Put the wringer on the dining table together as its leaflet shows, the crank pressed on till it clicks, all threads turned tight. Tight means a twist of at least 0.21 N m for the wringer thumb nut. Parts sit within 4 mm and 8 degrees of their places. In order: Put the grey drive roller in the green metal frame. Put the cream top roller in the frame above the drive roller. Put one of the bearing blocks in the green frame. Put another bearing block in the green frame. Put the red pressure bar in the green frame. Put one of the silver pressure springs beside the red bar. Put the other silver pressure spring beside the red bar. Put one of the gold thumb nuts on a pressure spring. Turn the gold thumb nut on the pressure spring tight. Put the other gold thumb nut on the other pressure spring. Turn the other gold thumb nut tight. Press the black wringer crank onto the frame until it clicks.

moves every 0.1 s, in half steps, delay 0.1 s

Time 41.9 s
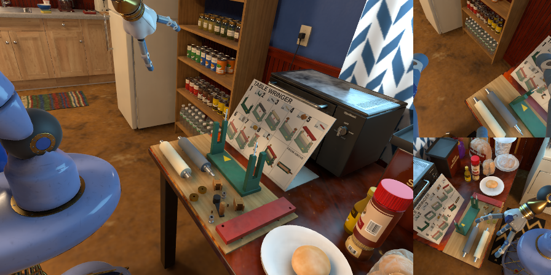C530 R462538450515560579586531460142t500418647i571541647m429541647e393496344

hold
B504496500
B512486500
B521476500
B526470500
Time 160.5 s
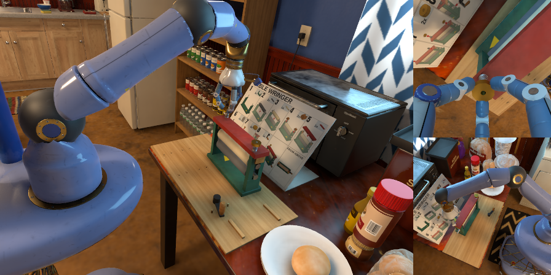C530 R527594467499600499424499435024t500481646i518510646m482511646e493515395

hold
R500500500500548500500t500508497i490494495m511494495
R501500497500596500500i489493494m511493494
R501500497500612500500t500509496i487494494m512492493e488488508
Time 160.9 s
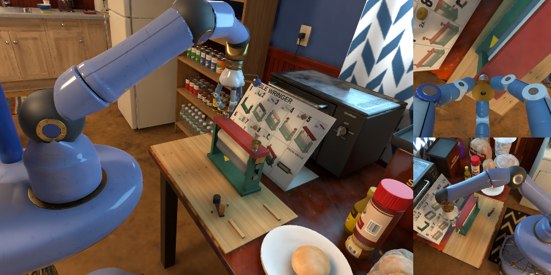C530 R527595467499600500415499447024t500481646i518509646m483511646e492514396

R501500497500614500500t500510496i485494494m513490493
R499500498500612500500t500511495i484494492m514489492
R499500498500614500500t500511495i483493492m515489491
R499500498500614500500
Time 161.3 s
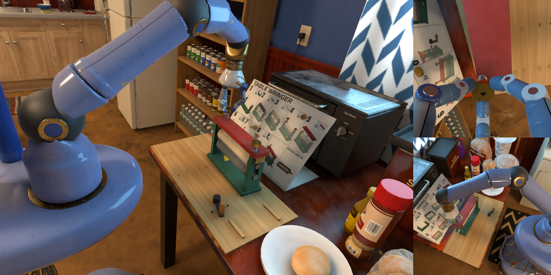C530 R527595467500600500405500530023t500482646i518509646m483511646e489511398

R499500498500612500500
R500500500500612500500
R500500500501612502500
R500500500501612502500
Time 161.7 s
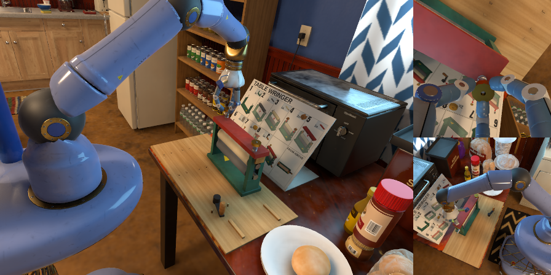C530 R527595466500600499462500592023t500482646i518509646m483511646e484509401

R500500500500614500500
R498500501500612500500
R498500501500612500500i482495492m514488492
R500500500500612500500
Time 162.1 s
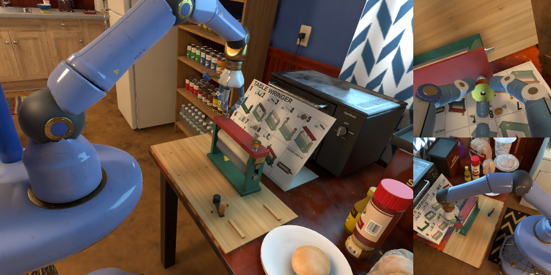C530 R526595466499600500546501589023t500482646i518509646m483511646e480507404

R500500500500614500500
R500500500500612500500
R500500500500612500500
R500500500500612500500
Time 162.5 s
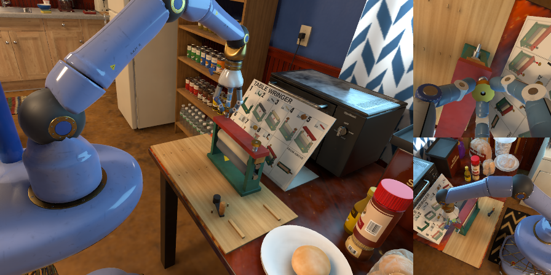C530 R526595467499600499598501522023t500482646i517510646m482510646e476506408

R500500500500612500500
R500500500500610500500
R502500499500612500500
R502500499500614500500e489504512
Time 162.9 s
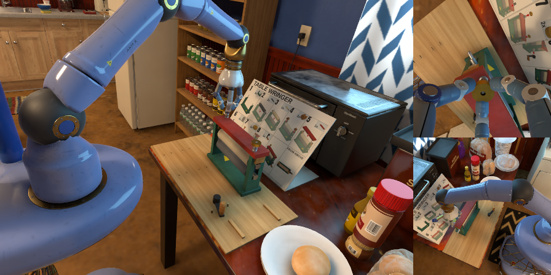C530 R526595467500600499580500441023t500482646i517510646m482510646e472507412

R500500500500614500500
R500500500500614500500t500512495i484494492m516490491
R500500500500614500500
R501500497500614500500
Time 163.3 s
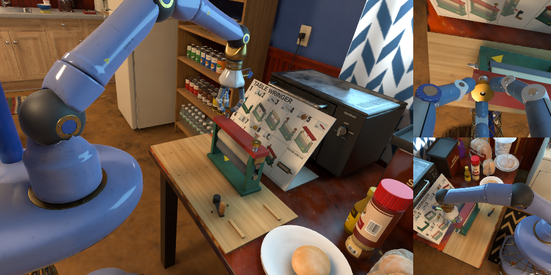C530 R527595467500600500517500401023t500482646i516510646m482510646e469508415

R501500497500606500500t500509496i488496494m512492494
R500500500500568500500t500503498i496499498m504497498
R500500500500520500500t500499500i501500500m499500500
R500500500500460500500t500499500i501500500m499500500
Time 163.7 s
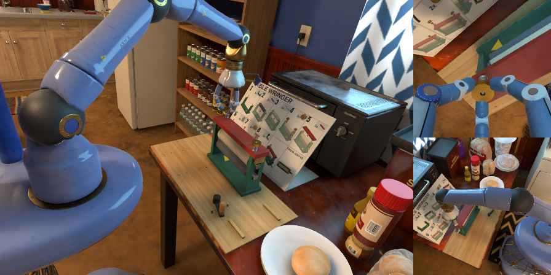C530 R527595467500600500438500421024t500482646i517510646m482511646e466509418

R498500501500412500500t500498500i501501500m498500500
R498500501500392500500t500498500i502501500m499501500
R499498498499390498500t500497500i502501500m498502500
R499498498499390498500
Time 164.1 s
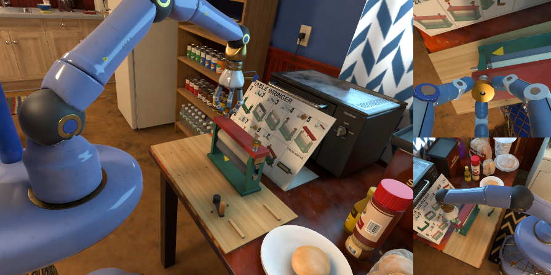C530 R527595467499600499487499401029t500479646i519512646m479511646e468508416

R497500499500390500500t500498500m499501500
R499500498500390500500t500498500
R501498497500388500500i501501500
R502498499500390500500
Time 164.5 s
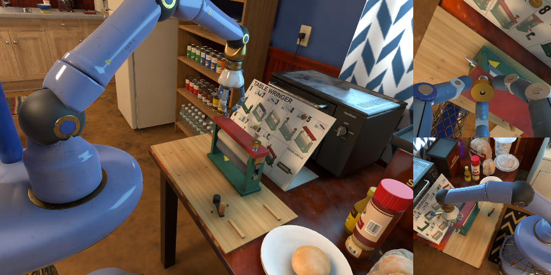C530 R527595467500600499558500419032t500477647i521512646m478512646e471507412

R500500500500390500500
R500500500500390500500
R500498500500392500500
R500500500500390500500
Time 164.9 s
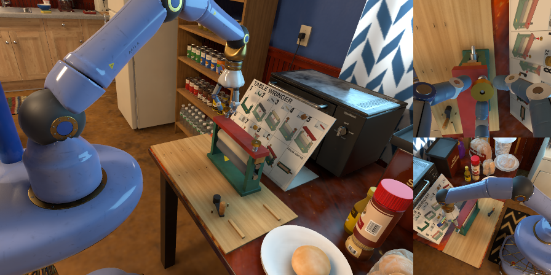C530 R527595467500600499600500491034t500475647i521513646m478512646e475506409

R500500500500390500500
R500500500498390501500
R500500500498392501500
R500500500500392500500
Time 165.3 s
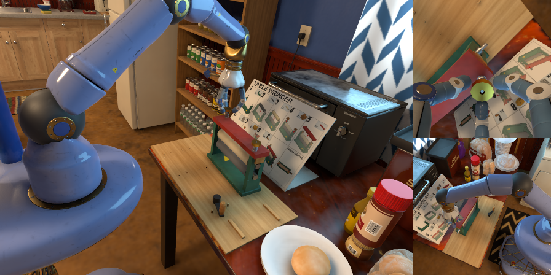C530 R527595467500600499565501576034t500475647i521513646m478512646e479507406

R499500498500390500500
R499500498500388500500
R500500500500390500500e524510482
R500498500500390500500
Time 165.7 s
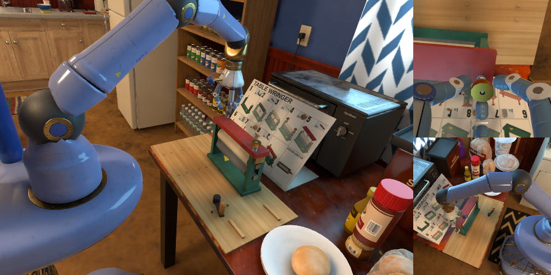C530 R527595467500600499485501599034t500475647i521513646m478512646e483508402

R500498500500390500500
R500500500500390500500
R500500500500390500500
R500500500500390500500
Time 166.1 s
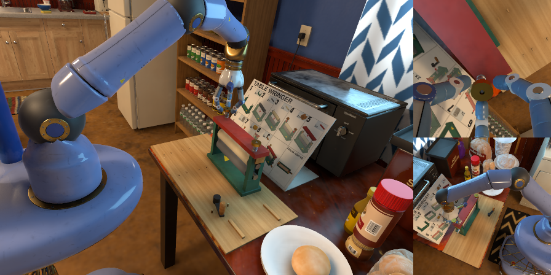C530 R527595467499600500416500554034t500475647i521513646m478512646e487511399

R500500500500390500500
R500500500500390500500
R499500498500390500500
R500500500500390500500
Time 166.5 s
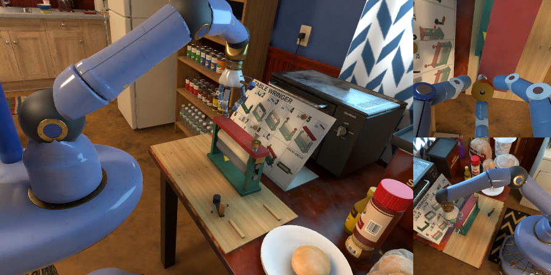C530 R527595467499600499402499483034t500475647i521513646m478512646e491513396

R498500501502396499500t500503500i498499500m502499500
R500500500502440499500t500505500i496497500m504498500
R500498500500488500500t500505500
Rt500505500i496497500m504498500
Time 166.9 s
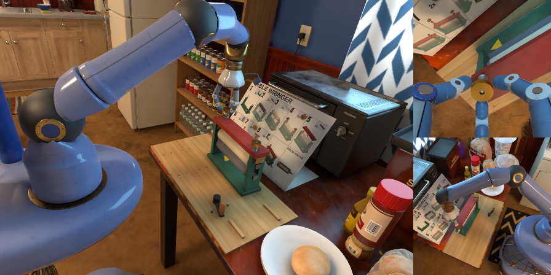C530 R527595467499600500442500419032t500477647i521512646m479512646e494515394

Rt500500499i496498500m504498500
Rt500503499i497498499m503498499
Rt500508496i491495495m509495495
R500500500500508500500t500514494i485492492m515492492
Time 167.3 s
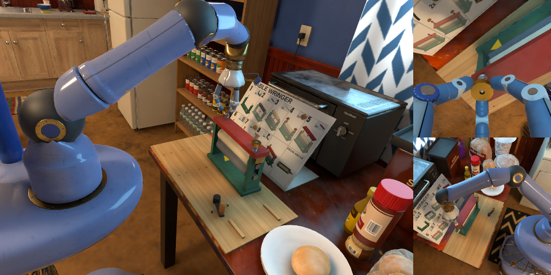C530 R527595467499600500442499418026t500479647i518510647m482510647e494515394

R500500500500546500500t500514494i484491491m516491491
R499500498500588500500m515491492e491490505
R499498498500606500500m514490492
R500498500500610500500i484493492
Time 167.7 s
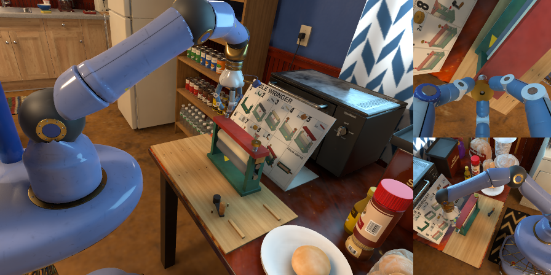C530 R527595467499600500412499452023t500481646i517508646m483511646e493514395

R498498501500610500500
R498498501500610500500
R500500500500610500500
R500500500500610500500
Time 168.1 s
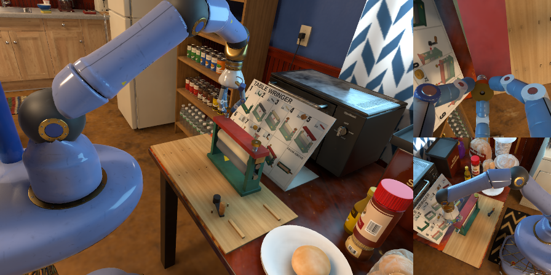C530 R527595467500600500406500534023t500481646i517509646m483511646e489511398

R500498500500608500500
R500498500500610500500i483494492m514489492
R500500500501610502500
R500500500501608502500
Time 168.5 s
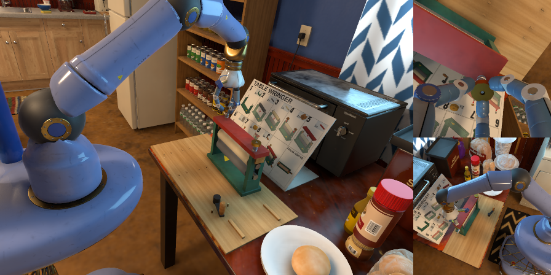C530 R527595467500600499454501589023t500481646i517509646m483511646e484509401

R500498500500608500500
R500498500500610500500
R502500499500608500500
R502500499500610500500
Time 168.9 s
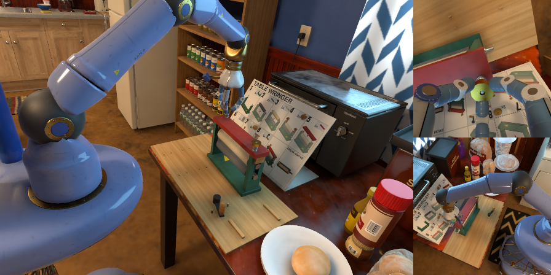C530 R526595467499600500545501589023t500481646i517509646m483510646e480507404

R502498499500610500500
R502500499500610500500
R502500499500608500500e488498510
R501498497500610500500
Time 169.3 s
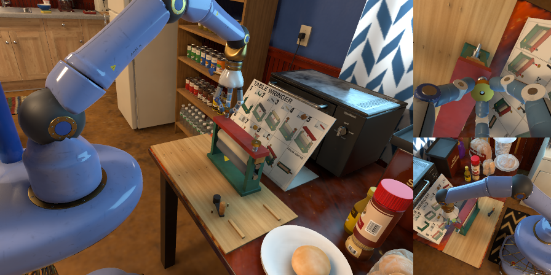C530 R526595467499600499597501525023t500481646i517509646m483510646e477507408

R501500497500608500500
R501500497500608500500
R501500497500608500500
R501500497500610500500
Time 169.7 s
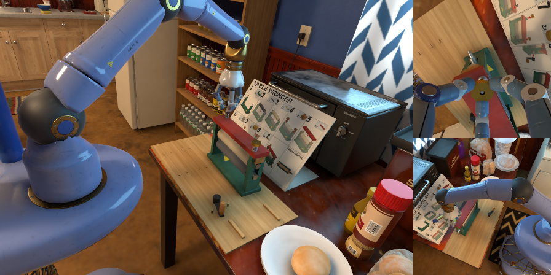C530 R527595467499600500584500445023t500481646i517509646m483510646e474507411

R499500498500612500500
R499500498498610501500i484495492
R499500498498608501500
R499500498500608500500
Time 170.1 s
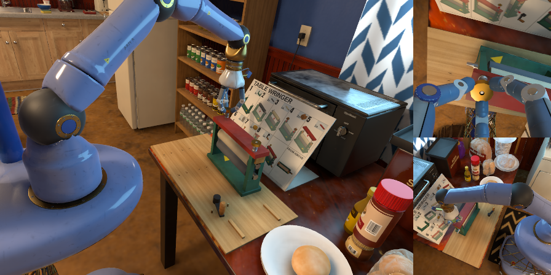C530 R527595467499600499514499401023t500481646i516509646m483510646e470507414

R499500498500610500500
R499500498500602500500t500509496i488496494m511492494
R499498498500568500500t500503499i496499499m504497499
R498498501500520500500t500499500i501500500m500501500
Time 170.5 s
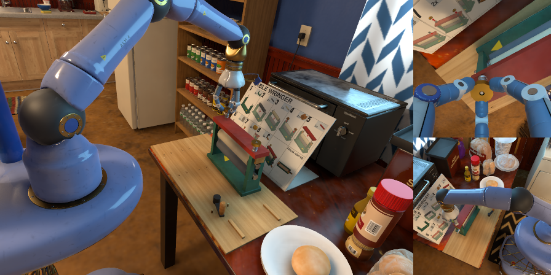C530 R527595466500600500441500420023t500480646i516509646m482510646e466508418

R500500500498460501500t500499500i501501500m499501500
R500500500497412499500t500499500i501501500m498501500
R500500500500392500500t500498500i502501500
R499498498502388499500i503501500m499501500
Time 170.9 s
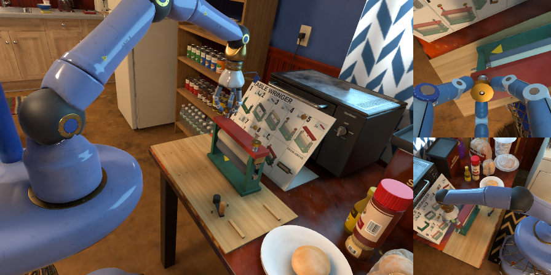C530 R527595467500600499476499403028t500478647i518511646m480511647e467508417

R500500500502388499500
R498500501500388500500t500499500
R500498500500392500500
R500498500500388500500t500499500i501501500
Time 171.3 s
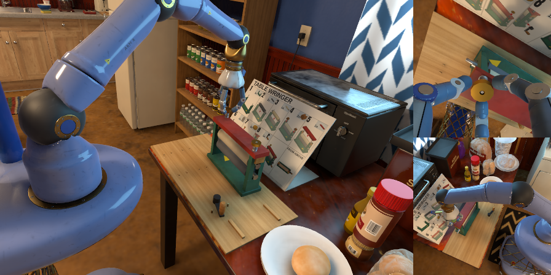C530 R527595467500600499558500418032t500476647i521511646m479511647e471507413

R500500500500388500500m499501500
R500500500500390500500
R500500500500390500500
R501498497500392500500
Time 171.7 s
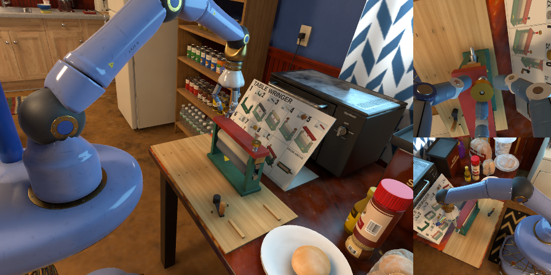C530 R527595467500600499600500490034t500476647i521512646m478512647e474507410

R500498500500390500500
R500500500500388500500
R500500500500390500500
R500500500500390500500e523506480
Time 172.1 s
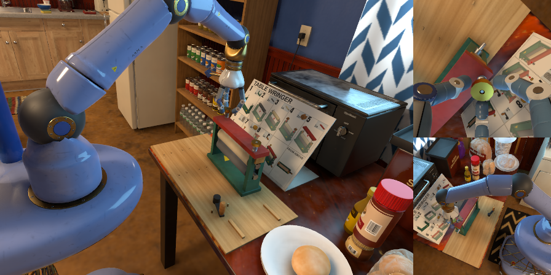C530 R527595467500600499573501569034t500476647i522512646m478512647e478507407

R500500500500390500500
R499500498500390500500
R500500500500392500500
R500500500500390500500
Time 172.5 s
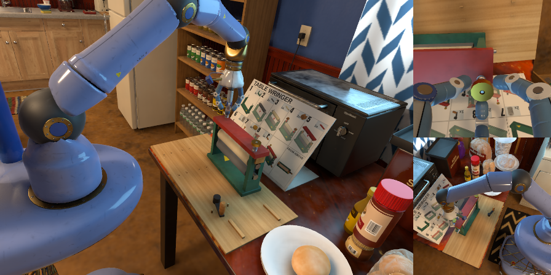C530 R527595467500600500496500600034t500476647i522512646m478512647e482508403

R500500500500390500500
R499500498499390498500
R500498500499390498500
R500498500500390500500
